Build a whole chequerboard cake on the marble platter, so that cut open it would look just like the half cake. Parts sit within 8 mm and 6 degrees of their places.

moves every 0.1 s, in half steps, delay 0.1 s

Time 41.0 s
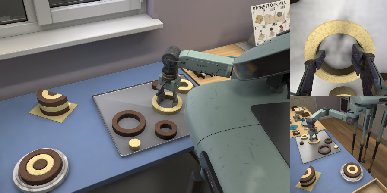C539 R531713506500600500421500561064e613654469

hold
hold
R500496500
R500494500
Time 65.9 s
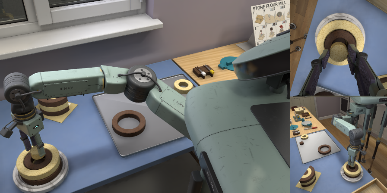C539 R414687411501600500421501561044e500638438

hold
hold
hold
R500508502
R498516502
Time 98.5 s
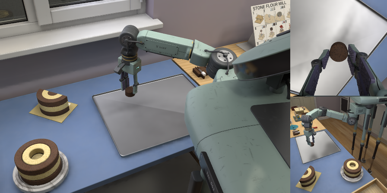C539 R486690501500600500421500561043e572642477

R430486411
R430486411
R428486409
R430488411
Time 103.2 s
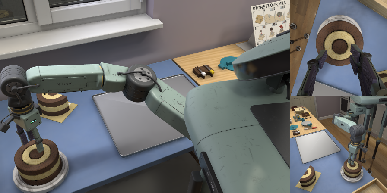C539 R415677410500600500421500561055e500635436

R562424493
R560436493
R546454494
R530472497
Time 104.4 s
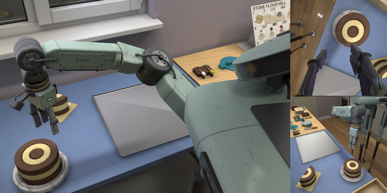C539 R431657409500600500421500561055e510623441

hold
hold
hold
hold
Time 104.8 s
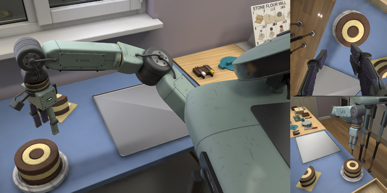C539 R431657409500600500421500561055e510623441

done
